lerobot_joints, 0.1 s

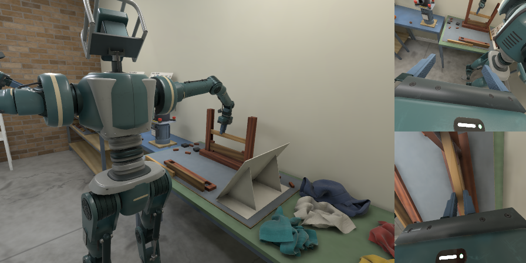R joints 32 104 -90 50 -26 59 104, 141 -784 223, 17 3 -99, 1 -100 -3, 15. L joints 96 83 -75 106 150 -83 -61, 362 258 528, -3 -86 -51, -100 4 -1, 110. Torso joints 481. Base. Camera -804 333 620, 71 -65 -26, -67 -74 3
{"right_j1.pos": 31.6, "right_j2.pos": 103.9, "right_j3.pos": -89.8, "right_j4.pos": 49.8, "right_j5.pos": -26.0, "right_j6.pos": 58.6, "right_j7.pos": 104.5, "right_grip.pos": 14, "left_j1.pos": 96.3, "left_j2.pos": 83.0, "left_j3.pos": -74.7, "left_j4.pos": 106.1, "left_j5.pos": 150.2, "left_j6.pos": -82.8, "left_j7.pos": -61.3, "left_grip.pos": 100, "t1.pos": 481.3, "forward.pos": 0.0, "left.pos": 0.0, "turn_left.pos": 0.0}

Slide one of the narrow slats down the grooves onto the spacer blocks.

{"right_j1.pos": 31.9, "right_j2.pos": 99.7, "right_j3.pos": -94.3, "right_j4.pos": 47.0, "right_j5.pos": -22.1, "right_j6.pos": 55.9, "right_j7.pos": 102.0, "right_grip.pos": 0, "left_j1.pos": 96.3, "left_j2.pos": 83.1, "left_j3.pos": -74.7, "left_j4.pos": 106.1, "left_j5.pos": 150.2, "left_j6.pos": -82.9, "left_j7.pos": -61.4, "left_grip.pos": 100, "t1.pos": 481.4, "forward.pos": 0.0, "left.pos": 0.0, "turn_left.pos": 0.0}
